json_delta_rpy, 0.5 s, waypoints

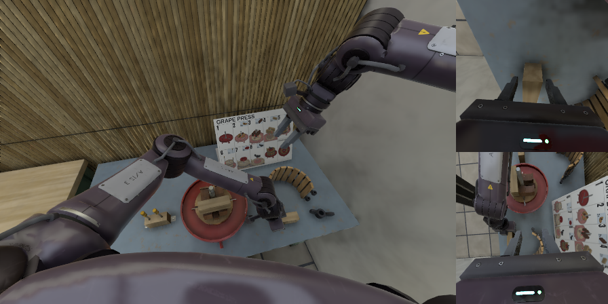R 476 -127 385, -12 36 -93, 95 33 1, 41. L 334 -183 37, 10 -36 -93, 97 25 0, 57. Base. Camera 132 6 732, 62 7 -78, 10 -99 0

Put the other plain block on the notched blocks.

{"right": {"position": {"x": 0.3, "y": 0.5, "z": -0.7}, "rotation": {"roll": -0.5, "pitch": 0.2, "yaw": 0.0}}, "left": {"rotation": {"roll": 0.2, "pitch": 0.4, "yaw": 0.1}, "grip": 0.21}, "base": {"forward": -0.1, "left": 0.0, "turn_left": 0.0}}
